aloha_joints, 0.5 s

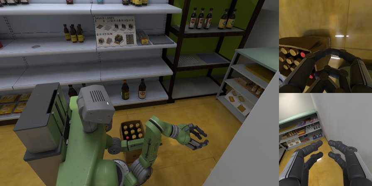R joints -26 11 91 72 90 137 -125, 537 -139 887, 90 -22 -37, -31 -93 -20, 13, tips 18 -14 147, 18 15 146, -18 15 146, -18 -15 146. L joints -9 -24 56 71 30 -135 138, 424 229 287, -3 34 -94, -11 -94 -33, 0, tips 18 19 138, 18 11 142, -18 10 48, -18 -14 102. Torso joints 187. Base. Camera 121 -486 1489, 21 77 -60, 97 -25 3
[-0.152, -0.425, 0.970, 1.238, 0.522, -2.349, 2.410, 0.00, 0.018, 0.019, 0.138, 0.018, 0.011, 0.142, -0.018, 0.010, 0.048, -0.018, -0.014, 0.102, -0.459, 0.196, 1.593, 1.255, 1.571, 2.383, -2.181, 0.11, 0.018, -0.014, 0.147, 0.018, 0.015, 0.146, -0.018, 0.015, 0.146, -0.018, -0.015, 0.146, 0.187, 0.000, 0.000, 0.000]

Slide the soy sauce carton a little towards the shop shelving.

[-0.384, -0.370, 0.767, 1.080, 0.186, -2.148, 2.498, 0.00, 0.018, 0.004, 0.136, 0.018, -0.001, 0.024, -0.018, -0.005, 0.024, -0.018, -0.001, 0.018, -0.459, 0.220, 1.601, 1.229, 1.567, 2.390, -2.189, 0.11, 0.018, -0.014, 0.147, 0.018, 0.015, 0.146, -0.018, 0.015, 0.146, -0.018, -0.015, 0.146, 0.181, 0.000, 0.000, 0.000]
